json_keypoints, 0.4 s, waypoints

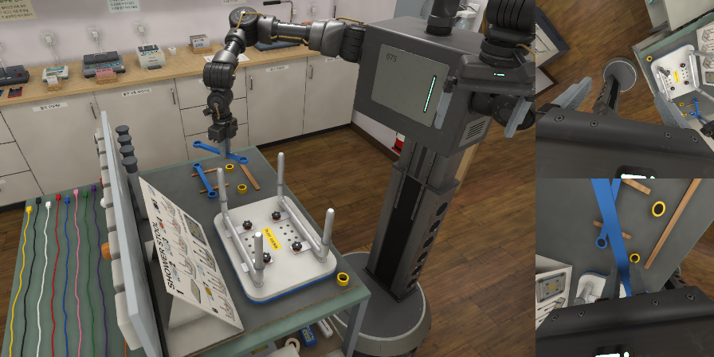R 497 -418 187, 0 0 -100, -90 -44 0, 17. L 302 280 557, 0 0 -100, 64 -76 0, 110. Base. Camera 937 553 876, -43 -67 -61, -84 54 -1
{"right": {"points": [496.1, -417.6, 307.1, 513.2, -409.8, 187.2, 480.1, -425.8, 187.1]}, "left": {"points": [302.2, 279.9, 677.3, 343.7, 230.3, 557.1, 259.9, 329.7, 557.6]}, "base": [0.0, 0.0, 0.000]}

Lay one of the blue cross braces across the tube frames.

{"right": {"points": [483.1, -343.5, 396.8, 489.6, -335.8, 276.8, 477.4, -351.7, 276.8]}, "left": {"points": [302.1, 280.5, 677.4, 343.7, 230.8, 557.2, 259.9, 330.2, 557.5]}, "base": [-0.1, 0.0, 0.000]}
